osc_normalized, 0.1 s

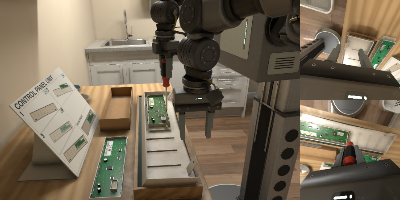R 409 40 275, -1 0 -100, -29 96 1, 28. L 408 344 200, -1 0 -100, 99 -15 -1, 55. Base. Camera 609 842 516, -16 -91 -38, -98 18 -3

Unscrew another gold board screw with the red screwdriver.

[0.000, 0.000, 0.000, 0.000, 0.000, 0.000, 1.00, 0.000, 0.000, 0.000, 0.000, 0.000, 0.000, 0.01, 0.000, 0.000, -0.028]
